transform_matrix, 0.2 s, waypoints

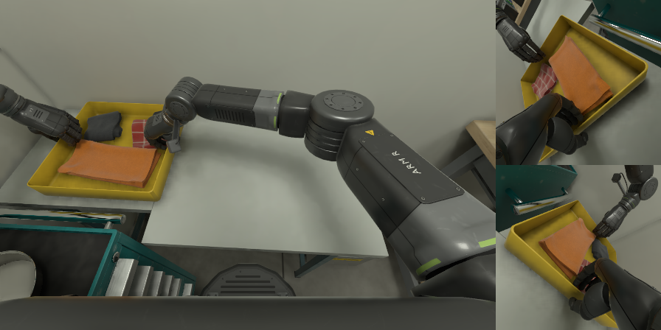R 471 237 48, 21 -1 -98, 5 100 0, 21, tips 15 29 124, 21 65 126, 4 65 125, -12 65 122, -28 68 109. L 488 559 49, 22 29 -93, 5 95 31, 21, tips 15 -29 125, 21 -65 125, 4 -65 125, -12 -66 122, -27 -68 109. Base. Head 0 55. Camera 71 4 536, 56 0 -83, 0 -100 0
right matrix: -0.977 0.052 0.207 0.471 0.051 0.999 -0.008 0.237 -0.208 0.002 -0.978 0.048; gripper: 0.021; thumb: 0.015 0.029 0.124; index: 0.021 0.065 0.126; middle: 0.004 0.065 0.125; ring: -0.012 0.065 0.122; little: -0.028 0.068 0.109
left matrix: -0.973 0.052 0.225 0.488 0.117 0.950 0.289 0.559 -0.199 0.308 -0.930 0.049; gripper: 0.021; thumb: 0.015 -0.029 0.125; index: 0.021 -0.065 0.125; middle: 0.004 -0.065 0.125; ring: -0.012 -0.066 0.122; little: -0.027 -0.068 0.109
base: 0.000 0.000 0.000
head: 0.001 0.960

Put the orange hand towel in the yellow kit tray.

right matrix: -0.977 0.052 0.208 0.471 0.051 0.999 -0.008 0.237 -0.208 0.002 -0.978 0.048; gripper: 0.011; thumb: 0.015 0.034 0.124; index: 0.021 0.059 0.126; middle: 0.004 0.061 0.125; ring: -0.012 0.060 0.122; little: -0.028 0.063 0.109
left matrix: -0.973 0.052 0.225 0.488 0.117 0.950 0.289 0.559 -0.198 0.308 -0.930 0.049; gripper: 0.011; thumb: 0.015 -0.035 0.125; index: 0.021 -0.060 0.125; middle: 0.004 -0.061 0.125; ring: -0.012 -0.060 0.122; little: -0.027 -0.063 0.109
